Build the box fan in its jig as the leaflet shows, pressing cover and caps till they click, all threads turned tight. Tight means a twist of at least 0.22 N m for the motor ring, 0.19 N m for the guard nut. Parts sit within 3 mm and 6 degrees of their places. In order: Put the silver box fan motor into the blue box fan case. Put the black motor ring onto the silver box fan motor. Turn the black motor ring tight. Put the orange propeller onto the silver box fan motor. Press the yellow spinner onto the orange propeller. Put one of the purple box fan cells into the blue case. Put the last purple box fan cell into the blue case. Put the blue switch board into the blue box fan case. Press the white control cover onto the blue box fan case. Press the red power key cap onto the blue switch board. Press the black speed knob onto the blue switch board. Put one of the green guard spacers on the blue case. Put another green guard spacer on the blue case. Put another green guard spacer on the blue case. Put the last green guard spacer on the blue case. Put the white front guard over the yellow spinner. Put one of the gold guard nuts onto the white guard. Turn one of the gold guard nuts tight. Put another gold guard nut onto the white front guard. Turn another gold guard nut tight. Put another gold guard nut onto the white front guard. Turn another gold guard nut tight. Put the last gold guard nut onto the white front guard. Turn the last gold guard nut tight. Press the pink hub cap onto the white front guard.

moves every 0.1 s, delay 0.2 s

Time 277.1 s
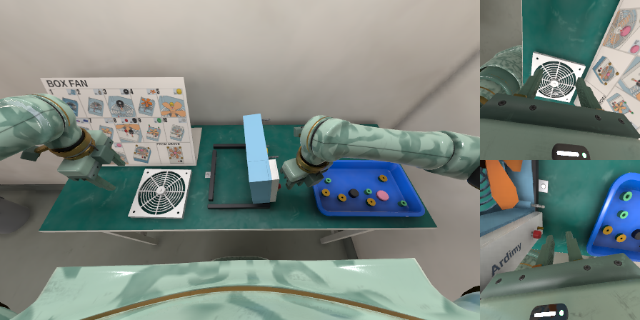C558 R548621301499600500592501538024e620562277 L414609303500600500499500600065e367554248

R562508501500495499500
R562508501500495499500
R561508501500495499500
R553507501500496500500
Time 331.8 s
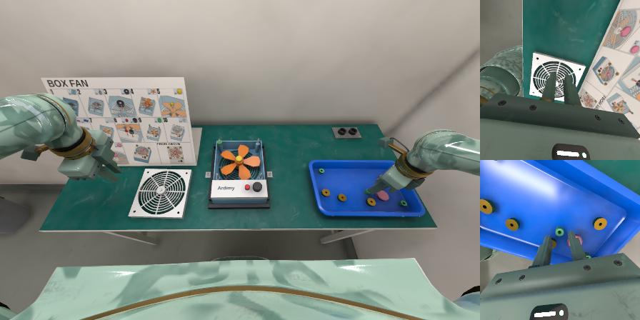C558 R611632303500600500582500558032e638543246 L414609303500600499499501600016e367553249

hold
R500510500
R499519500
R499520500
R500516499
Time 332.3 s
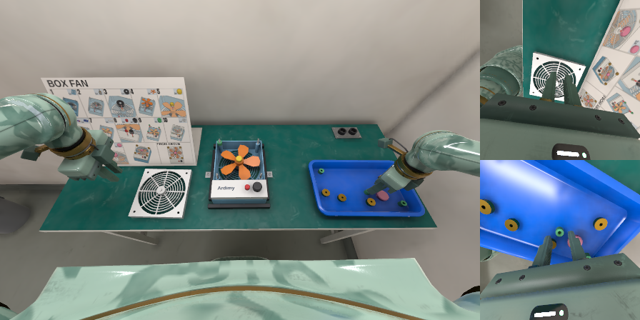C558 R610635304500600500582500558032e638544248 L414609303500600500499500600016e367553249

R500509499
hold
hold
hold
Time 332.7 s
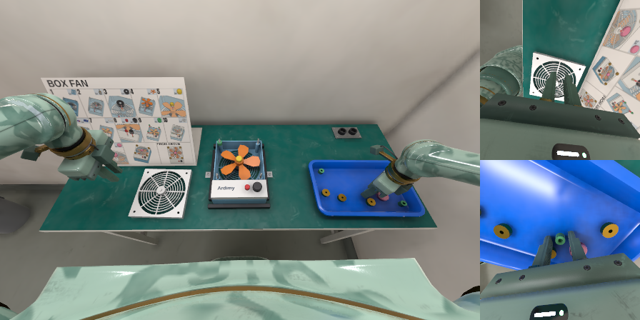C558 R610640303500600500582500558032e637546249 L414609303500600500499500600016e367553249

hold
R500499500500500500468
hold
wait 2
R494497502
